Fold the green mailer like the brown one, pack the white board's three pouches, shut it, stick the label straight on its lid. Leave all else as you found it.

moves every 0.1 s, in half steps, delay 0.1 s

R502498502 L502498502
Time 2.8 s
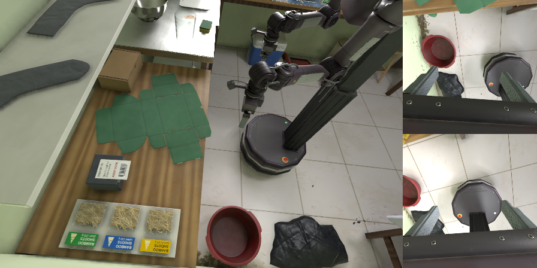C558 R597675478500600500524500597110e677628520 L560665377500600500524500597110e643627410

R502504502 L502504502
R502518502e498518498 L502516500e498518498
R504536502e498536498 L504534500e498536498
R504544500e498544498 L504544502e498544498
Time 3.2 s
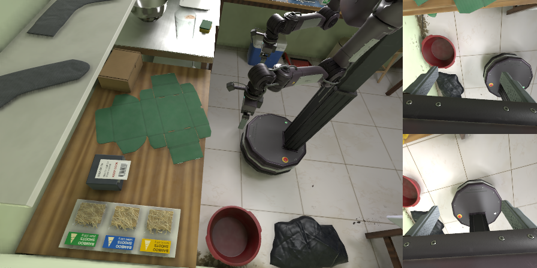C558 R597680478500600500524500597110e677632520 L560670377500600500524500597110e643631410

R502544500e496542498 L502544502e498542500
R500540502e496540498 L502538502e496540500
R502526502e496536498 L502524502e496536498
hold
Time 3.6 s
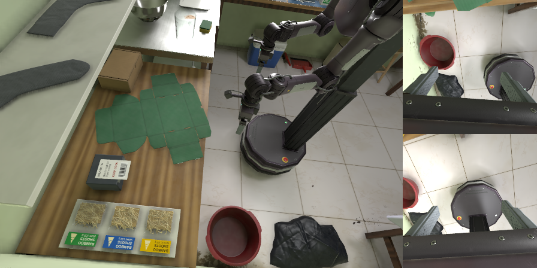C558 R597688478500600500524500597110e677641520 L560679377500600500524500597110e643640410

hold
hold
hold
hold
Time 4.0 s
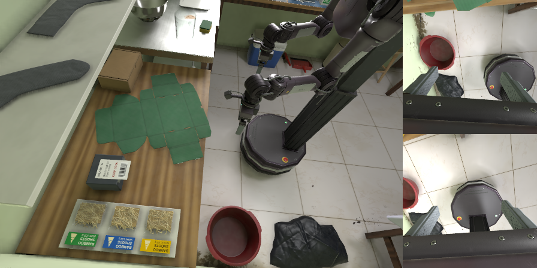C558 R597688478500600500524500597110e677642520 L560678377500600500524500597110e643640410

B501501500
B504506503
B509514507
B515524511
B521532514
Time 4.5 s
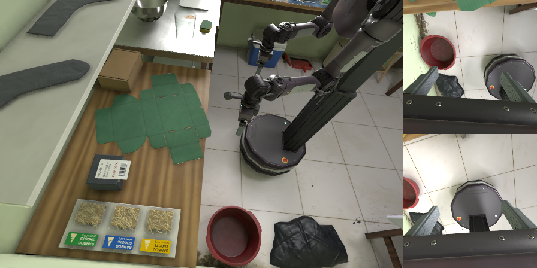C558 R594688474500600500522500597110e671642515 L558678373500600500522500597110e639640404

B526540518
B529546521
B532551523
B534554524
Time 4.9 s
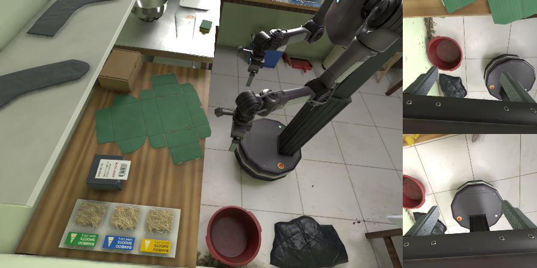C558 R575688450500600500516500599110e652642497 L546679346500600500516500599110e626640385

B535555525
B535555525
B534555525
B533552524
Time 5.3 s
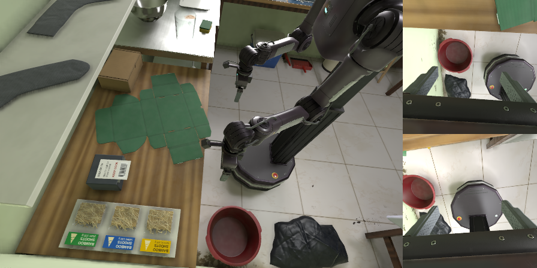C558 R558688424500600500509500600110e629642474 L536679318500600500509500600110e612640360

B530547522
B527542519
B523535516
B518527512
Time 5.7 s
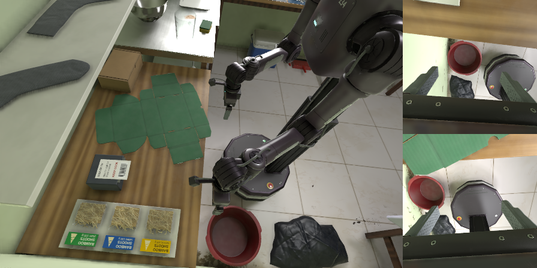C558 R544689398500600500503500600110e613642455 L529679292500600500503500600110e602640340

B512519509
B506510505
hold
hold
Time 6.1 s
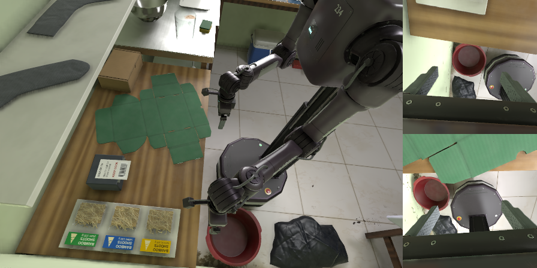C558 R540688389500600501500499600110e609642449 L527679282500600500500500600110e600640334

hold
hold
hold
hold
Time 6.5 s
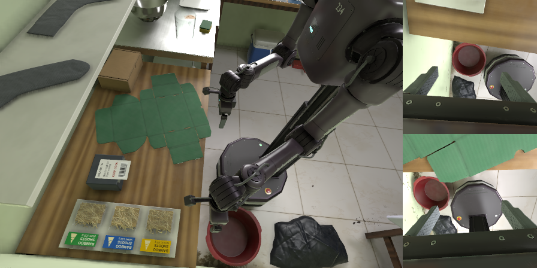C558 R540688390500600500500500600110e608642449 L527678283500600500501500600110e600640334

hold
hold
hold
hold
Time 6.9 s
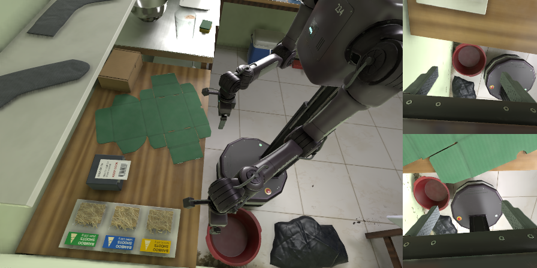C558 R540688390500600500500500600110e608642449 L527679283500600500501500600110e600640334

R486478520498498514460 L496488534496494510460
R472458536496494530460 L490478566494490520460
R470450548494494536460 L492476584494488522460
R470450552494494534500 L494478584494488522460
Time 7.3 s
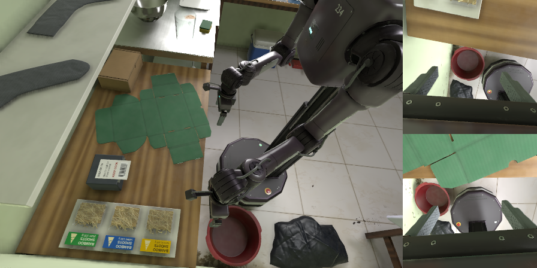C558 R536683395486599499498501600103e609642460 L526676291491600497496502600101e607642342

R466450552496492534460 L492484582494488520460
R464452552496492534460 L492488578494490518460
R460452556496492534460 L494492578496490516460
R458454564498492534460 L496494580496490516460
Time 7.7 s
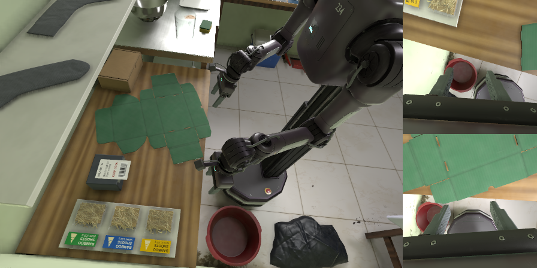C558 R528672407461592494491503600070e610639477 L524673310477597492486505599043e621642344

R454460572498492532460 L496498582498492516464
R450466578498492530460 L498502584498492514500
R450478582500490524463 L500506582500492512500
R450490584502490518500e552504486 L502512580500492510500
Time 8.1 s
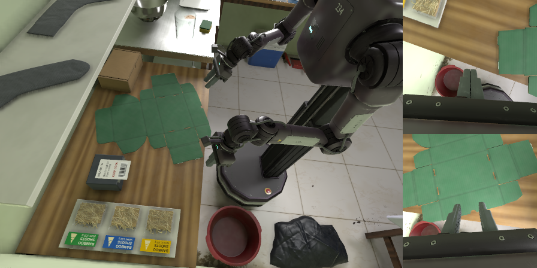C558 R518664423441580490484501599026e619636486 L523673328467594487479506598000e631640332

R450508584504492510500 L502516580502494508500
R452522584504492502500 L502520578502494506500
R456536580504492492500 L504524578502494504500
R460548576506492486500 L506528578504496502500
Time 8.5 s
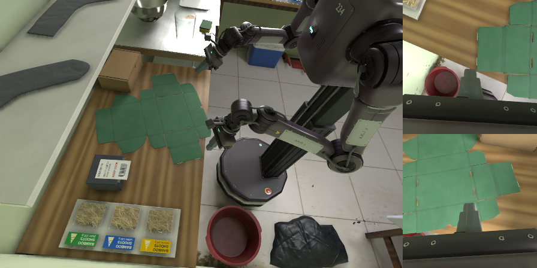C558 R507667441439578487477498597000e622639476 L524677345463592486473504596000e625636315

R464558572506492480500 L508532578504496500500
R468564568506494476500 L510536576504496500500
R470570560506494472500 L508542568504496498500
R474576550506494472500 L504550560504498496500
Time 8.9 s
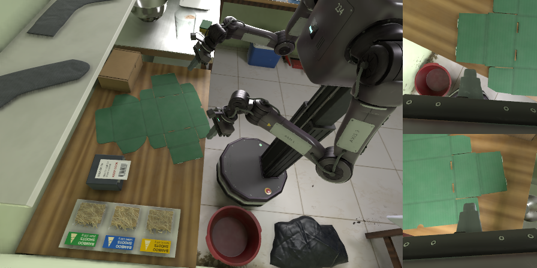C558 R498683458455589487471499596000e607640472 L526686363463592487469501595000e614636313

R472582528504496480500 L494562536504500498500
R474582508502498490500 L486566510
R486550500 L492542498
R498514500 L498512496
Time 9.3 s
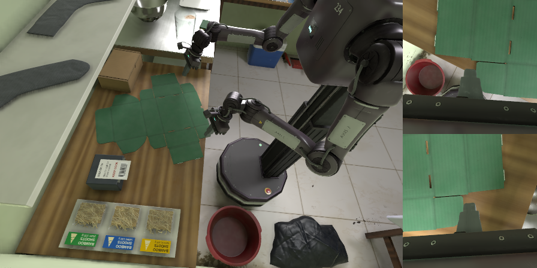C558 R493699462465593487468501595000e598638475 L523698368464593488469500595000e614638319

hold
hold
L502498500
hold
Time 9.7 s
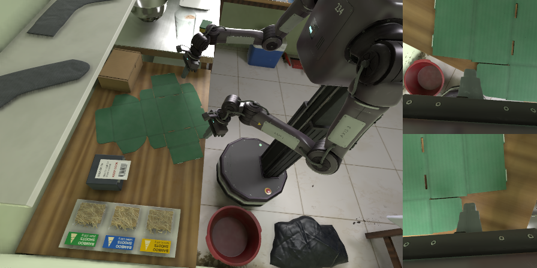C558 R493698462464593488469500595000e598638475 L523698368464593489469500595000e614638320

hold
hold
hold
R502510498 L500512498
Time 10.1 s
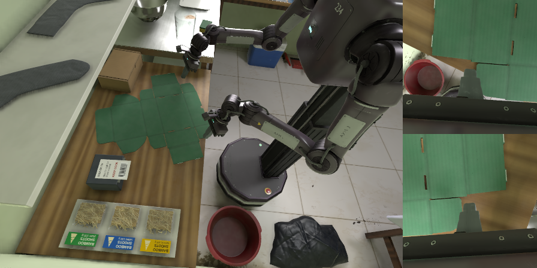C558 R493698462464593488469500595000e598638475 L523698368464593489469500595000e614638319

R502524496 L500526498
R500530496 L500532500
R502528496502502500500 L498530500
R504516492 L496518506
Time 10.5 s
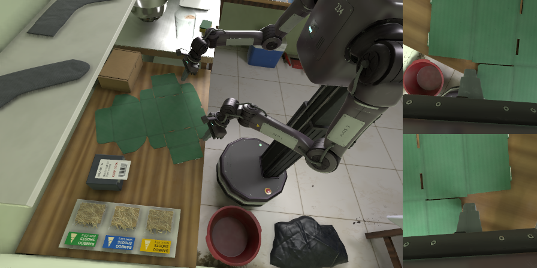C558 R493705461465593489469500595000e598637476 L523705368464593488469500595000e614639322

R510506482 L496504508
R524498470500506500500 L496498484500506500500
R540498460500514500500 L494498456500514500500
R548498450498516500500 L492498444502518500500
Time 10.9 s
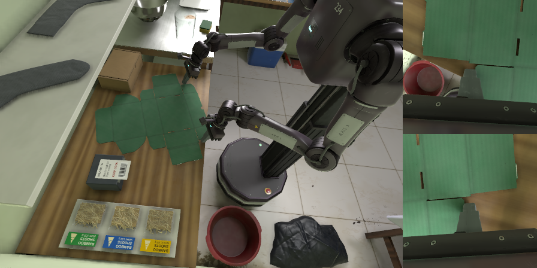C558 R497705457464593491475499597000e603639474 L521705364464593490474501597000e616639322

R548498448498516500500 L492498442502518500500
R546498448500516500500 L492498446500516500500
R544500448500516500500 L490498448500516502500
R544500448498516500500 L488498450502518502500
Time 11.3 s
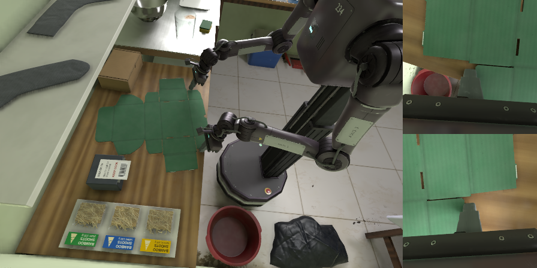C558 R506705446463593496487499599000e611640474 L519705351463593494486501599000e623639323

R544498448498516500500 L488498450502518500500
R544498448498516500500 L490498452500516500500
R544500448498516500500 L490498452500516500500
R542498446498516500500 L488498454502518500500
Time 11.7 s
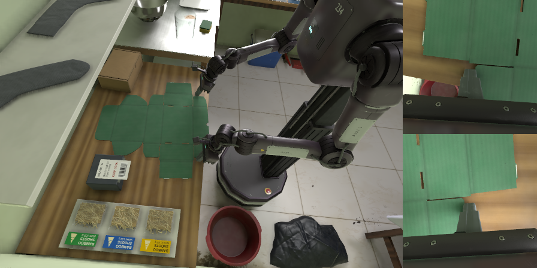C558 R515705436463593500499500600000e616640475 L516705340463593499498501600000e624640325

R538498450500514500500 L490500458502516500500
R524498468500508500500 L494498478
L500496498500504500500
L502482508
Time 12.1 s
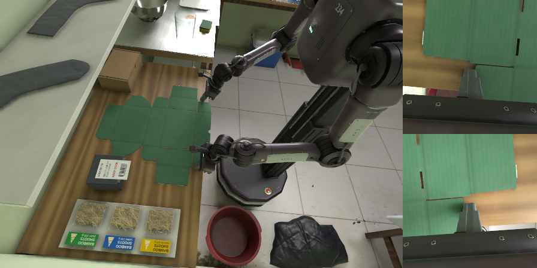C558 R520705429463593503506499600000e615639477 L514705334463593502506500600000e622640326

L502470512504502500500
L500462516518500500500
L500458518530500500500
L504462526534500498500e454508608
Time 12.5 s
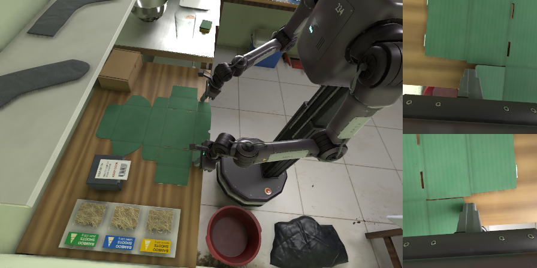C558 R520705429463593503506499600000e615639477 L514698336463592512506489599000e620642337

L506468536532500498500e446500600
R500498498 L506474556520502498500e472496568
R500498498498500502500 L506482572e508498532
L506494572498500500500
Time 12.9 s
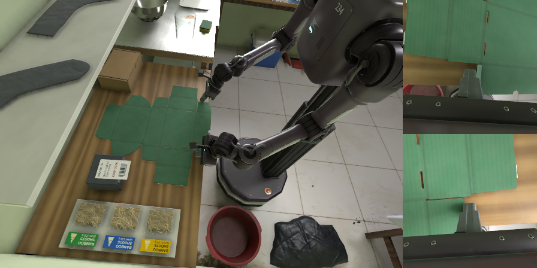C558 R520705429463593503506500600000e615639477 L514692346464590526506475597000e616642352

L506508572496500500500
L506524566494500500500
L504540556494500502500
L504550540
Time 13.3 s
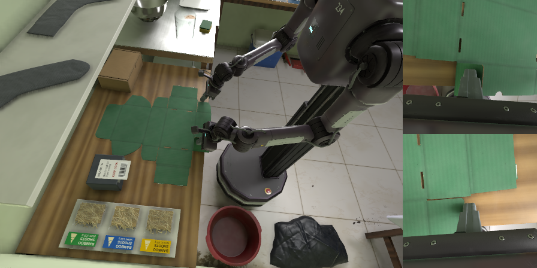C558 R520705429462593502506500600000e615639477 L516699362464591521506479598000e623642343

R502496498 L504550524
R502486494 L502530512500500500500
R502474490496500500500 L502508504
R500466484486498500500
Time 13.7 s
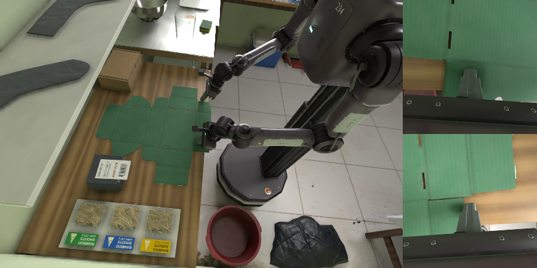C558 R520703429462593502507501600000e616639476 L516703364463591521506480598000e623642340

R500462478474498502500
R500462472466500502500
R500466464466500502500
R500472448478500502500
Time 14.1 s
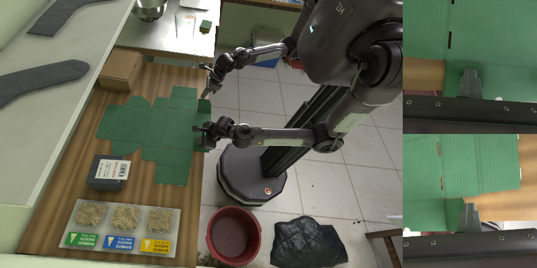C558 R520694424461590482506522597000e626641462 L516703364463591521506480598000e623642340

R498480430
R496492426500500500500
R498508428504500500500
R498526434506500500500
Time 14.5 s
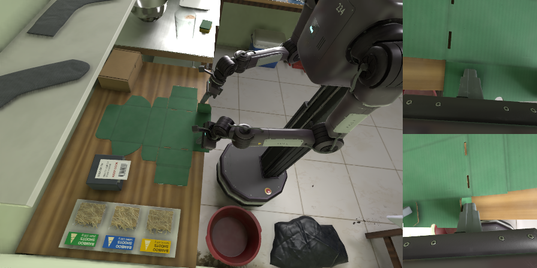C558 R518693408461590480506524597000e620642461 L516703364463591521506480598000e623642340

R500540442506500500500
R500548458
R502550474 L502504502
R502532488 L502494502
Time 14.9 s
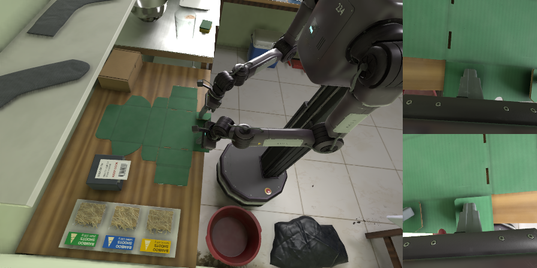C558 R518703399461590483506521598000e612642461 L516703364464591521506479598000e623642340

R502504500 L502478498
R504466518500500498500 L498448478
R504428540502500498500 L496426452496500500500
R504416564508500500500 L494428430490500500500
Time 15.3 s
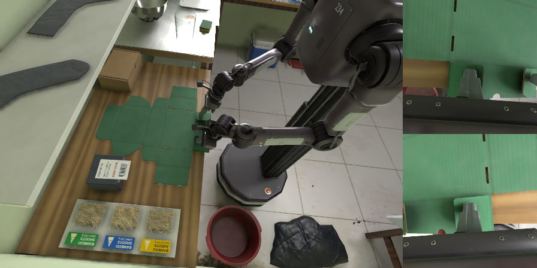C558 R518694404462591484506520598000e614642462 L515692357464591519506482598000e623642344

R500430580512500500500 L486442422488500502500
R466458576512500500500 L454468436488500502500
R430484562512500498500 L420492454490500500500
R408500550510500498500 L402504462490500498500
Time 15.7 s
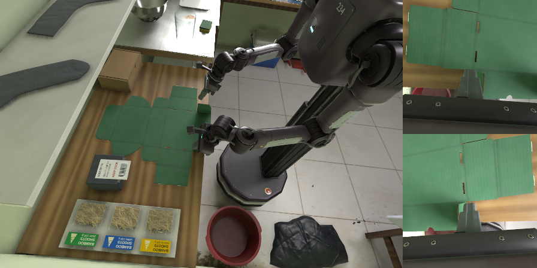C558 R511686418462592491506512599000e612642463 L505686345463592513506489599000e611642343

R402508542510500500500 L400508466490500500500
R404508540510500500500 L406508468490500502500
R406506542510500500500 L408506472492500502500
R408512540508500502500 L408512476492500502500
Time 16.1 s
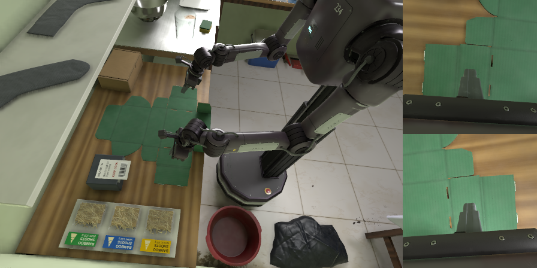C558 R489688427463593498506504600000e595639460 L483689338463593507506495600000e592638334

R408522536506500502500 L408522478492500502500
R412540526506500500500 L414540484
R424550516 L426550492496498502500
R458534508 L460534496
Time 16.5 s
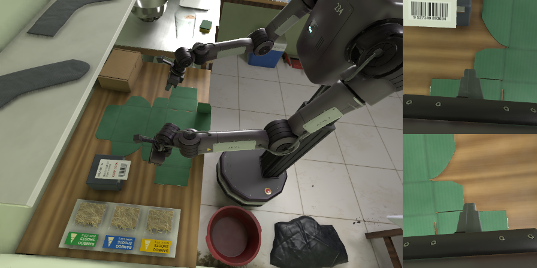C558 R470697434464593502506500600000e577631457 L463697335463593503506500600000e572627331

R490510504 L492510500
hold
hold
hold
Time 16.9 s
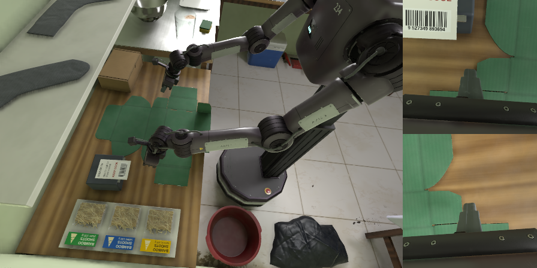C558 R468698434463593502506500600000e575630457 L462698335462593502506500600000e571626331

hold
hold
R502500502
hold
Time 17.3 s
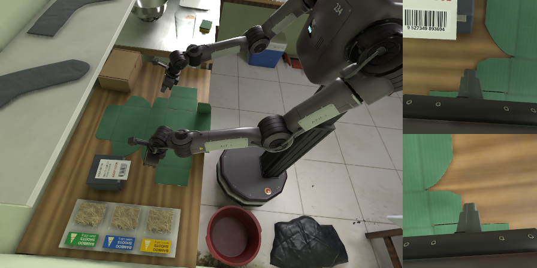C558 R468699434463593502506500600000e575630456 L462699335462593502506500600000e570626331

R504498502
L504498502
hold
R500506500 L502504502
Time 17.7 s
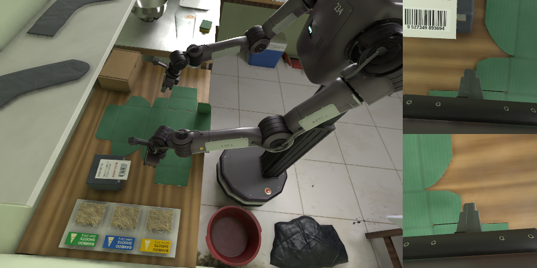C558 R468699434463593502506500600000e575630456 L462699335462593502506500600000e570626331

R500518500 L502516502
R500526498 L502528500
R500530498 L502530500
R502522494 L504522506
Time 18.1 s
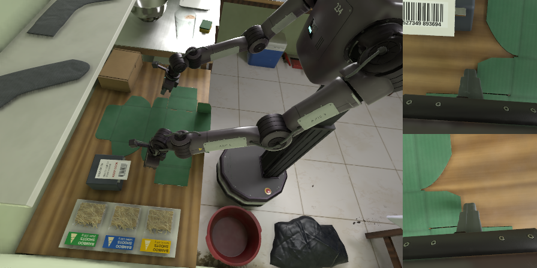C558 R467705434463593502506500600000e573629455 L462705335463593502506500600000e568624332

R502508490 L504508514
R506498488500500502500 L508498516
R514500494 L514498508
R520500496 L518498506
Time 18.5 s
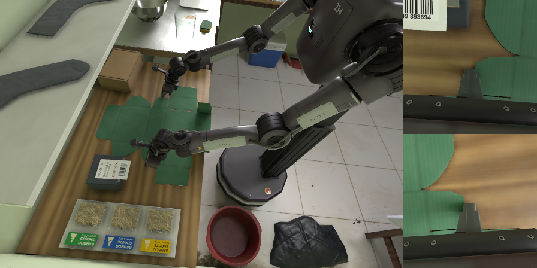C558 R468706432462593503506500600000e573629454 L463706336462593501505501600000e569625332

R522500496 L520498506
R522500496e506506508 L520498506
R522500498 L520498506
R518500498 L516498508
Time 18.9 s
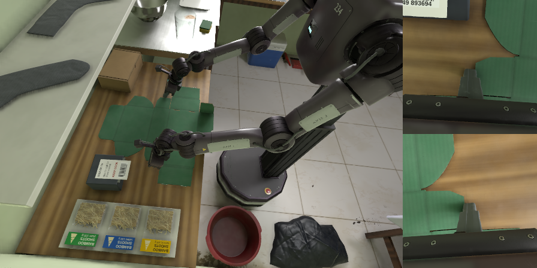C558 R472706432462592503507499600000e577631457 L466706336462593501505501600000e574628331

R512500498
R506500498 L504490508502502498500
L504476510
L502464516510502500500
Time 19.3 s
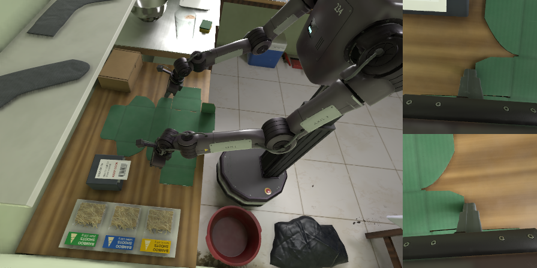C558 R473706432462593503507499600000e578632457 L467703337463593502506500600000e575629331

L502460520524502500500
R504500498 L504462526532502498500
L504464534534500498500
L504468548528500500500
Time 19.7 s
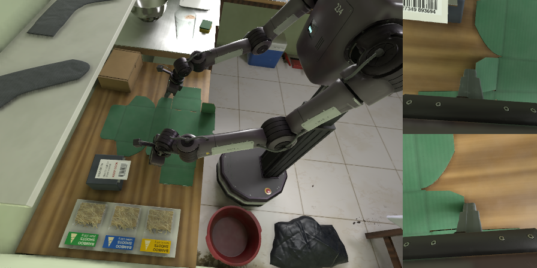C558 R473706432462593503506499600000e577632457 L467694341464590522505478597000e574629334

L506474566
L506488576
L506500576496500500500
L506516570494500500500
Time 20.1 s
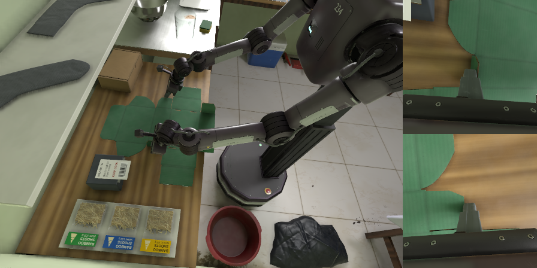C558 R473706432462593503506500600000e578632457 L468693358464590524506477597000e576631340

L506532562494500500500
L506544548494500500500
L504550532
R504492498 L504540518
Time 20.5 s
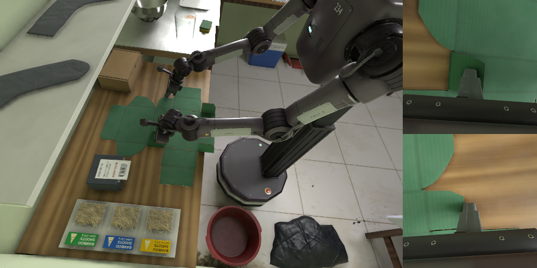C558 R473706432462593502506500600000e578632457 L469702366464591521506480598000e575631343

R502480494 L504518506
R500468488492500500500
R500462482480500502500
R500460476470500502500
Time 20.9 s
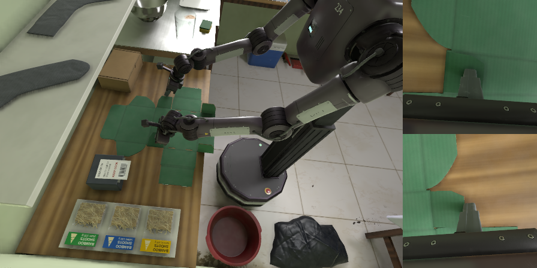C558 R473699430462592494507509599000e580633457 L468703367463591521506480598000e575630343

R500462468464498502500
R498466454470498502500
R498472436484500502500
R496484426496500500500
